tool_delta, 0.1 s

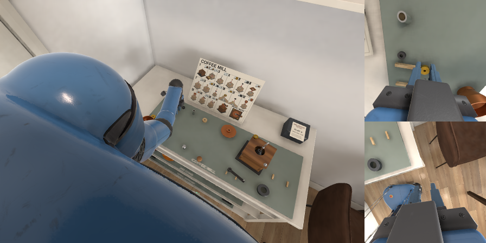R 525 709 -95, 16 97 20, 79 0 -61, 28. L -34 830 624, 0 100 0, -51 0 -86, 24. Base. Camera 882, 0 84 54, 100 0 0

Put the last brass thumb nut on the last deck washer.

R500500500 L508501498500500495495 B500500500
